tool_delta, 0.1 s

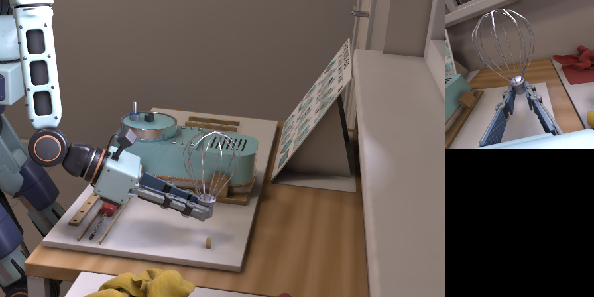R -14 560 1174, 92 38 5, 6 0 -100, 24. Base. Camera 1366, 2 35 93, 100 -6 0

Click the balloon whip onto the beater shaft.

R513456470511501496476
